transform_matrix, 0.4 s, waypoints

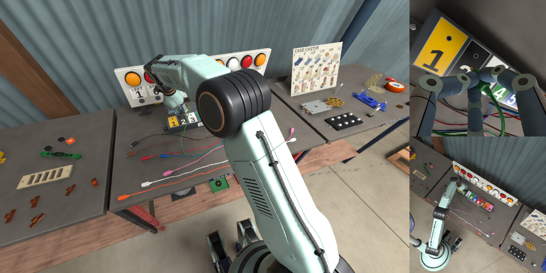R 623 124 100, 23 -22 -95, 12 -96 25, 4, tips 0 -7 142, 11 4 145, -12 2 144. Base. Head -18 50. Camera 55 186 567, 61 -20 -76, -31 -95 0
matrix: 0.966 0.121 0.227 0.623 0.172 -0.960 -0.223 0.124 0.191 0.254 -0.948 0.100; gripper: 0.004; thumb: 0.000 -0.007 0.142; index: 0.011 0.004 0.145; middle: -0.012 0.002 0.144
base: 0.000 0.000 0.000
head: -0.319 0.867

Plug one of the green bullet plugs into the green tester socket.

matrix: 0.966 0.201 0.164 0.633 0.259 -0.812 -0.524 0.057 0.028 0.548 -0.836 0.094; gripper: 0.015; thumb: 0.000 0.008 0.132; index: -0.018 -0.010 0.123; middle: 0.017 -0.009 0.123
head: -0.317 0.866
